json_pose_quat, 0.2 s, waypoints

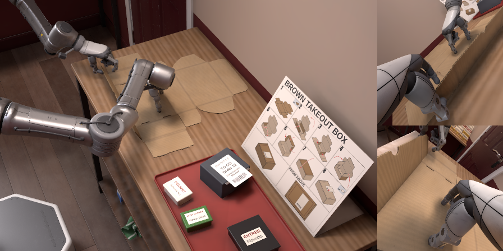R 702 -90 18, 2 0 -100, 18 98 0, 52, tips 11 5 134, 14 99 135, 7 47 79, -11 44 69. L 601 132 39, 25 -15 -96, -82 50 -29, 21, tips 15 -25 122, 17 -76 123, 7 -47 80, -11 -44 71. Base. Camera 162 -1462 1333, 32 64 -70, 89 -45 -1
{"right": {"position": [0.702, -0.090, 0.018], "rotation": [0.012, 0.090, 0.996, -0.001], "gripper": 0.052, "thumb": [0.011, 0.005, 0.134], "index": [0.014, 0.099, 0.135], "middle": [0.007, 0.047, 0.079], "ring": [-0.011, 0.044, 0.069]}, "left": {"position": [0.601, 0.132, 0.039], "rotation": [0.071, -0.483, 0.863, -0.128], "gripper": 0.021, "thumb": [0.015, -0.025, 0.122], "index": [0.017, -0.076, 0.123], "middle": [0.007, -0.047, 0.080], "ring": [-0.011, -0.044, 0.071]}, "base": [0.000, 0.000, 0.000]}

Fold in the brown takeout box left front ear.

{"right": {"position": [0.698, -0.093, -0.006], "rotation": [0.001, 0.089, 0.996, -0.001], "gripper": 0.059, "thumb": [0.010, 0.000, 0.134], "index": [0.016, 0.102, 0.136], "middle": [0.007, 0.047, 0.078]}, "left": {"position": [0.631, 0.123, 0.043], "rotation": [0.059, -0.406, 0.902, -0.134], "thumb": [0.016, -0.024, 0.122], "middle": [0.007, -0.047, 0.081]}}
